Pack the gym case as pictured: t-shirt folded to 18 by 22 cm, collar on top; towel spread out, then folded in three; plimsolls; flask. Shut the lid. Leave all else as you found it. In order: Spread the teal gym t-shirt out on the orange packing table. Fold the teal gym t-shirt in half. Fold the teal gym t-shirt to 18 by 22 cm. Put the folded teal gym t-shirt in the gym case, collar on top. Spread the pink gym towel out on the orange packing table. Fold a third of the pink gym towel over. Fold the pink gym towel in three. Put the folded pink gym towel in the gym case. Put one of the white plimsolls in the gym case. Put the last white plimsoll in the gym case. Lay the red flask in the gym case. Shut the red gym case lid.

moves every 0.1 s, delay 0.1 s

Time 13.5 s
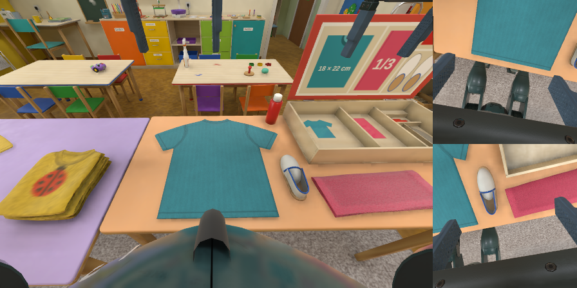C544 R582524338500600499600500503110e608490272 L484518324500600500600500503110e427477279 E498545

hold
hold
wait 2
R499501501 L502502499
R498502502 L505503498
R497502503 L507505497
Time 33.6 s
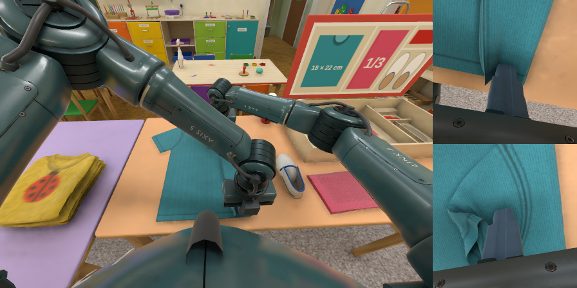C544 R503607368499598521600500505000e564552312 L518607292499600501600500505000e458510302 E497545

R484500499 L489500499
R482500500 L488500499
R481500499 L488500499e492494499
R482500499 L488500500e492494499
R483500499 L489500499e492495499
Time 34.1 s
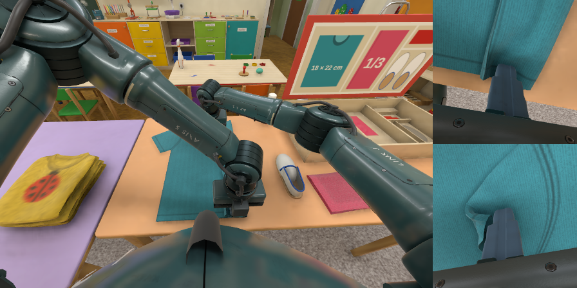C544 R495607368499598521600499505000e556552312 L513607292500600501600500505000e454508302 E497545

R483501499 L489500500
R483501499 L489500499
R483500499 L488501499
R483500499 L488501499
R484500499 L490500500
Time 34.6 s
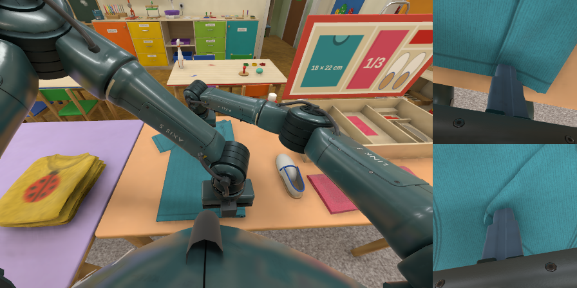C544 R486607367500598521600499505000e547551312 L506608292500600501600500505000e449506302 E497545

R486500499 L490500500
R488500499 L491500500
R490500500 L492499500
R491498500 L493498500
R493494500 L494494499
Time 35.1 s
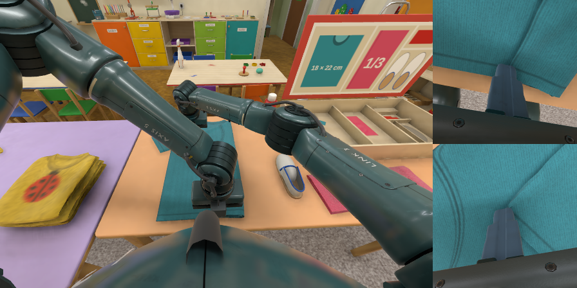C544 R478607367499598521600500505000e539550310 L501607292500600501600500505000e444505302 E497545

R494490500 L495490499
R495487500 L495487500
R495484500 L495485500
R496483500 L496483500
R497484499 L497484499
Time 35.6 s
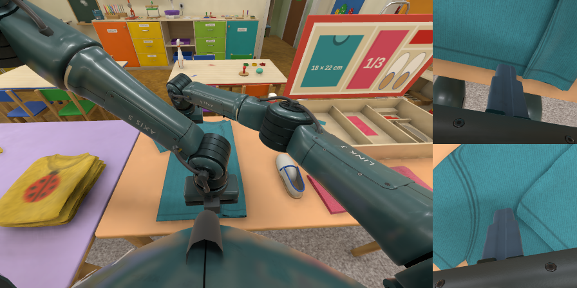C544 R475602367499598521600500505000e535547310 L498602292500600501600500505000e439502300 E497545

R499490500 L498490500
hold
R500500500 L500500500
hold
L500500500
R503499500 L498499500
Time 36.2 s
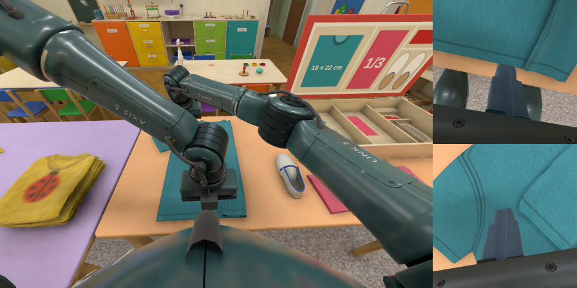C544 R474597367499598521600500505000e535545310 L497597291500600501600500505000e437499299 E497545

R506498499 L495498501
R507498499499500500500 L493498501
R508498498499500500510 L492498501500500500510
R509497498500500500506 L491497501500500500506e491495496
R511496497500500500505 L490496501500500500505e490495495
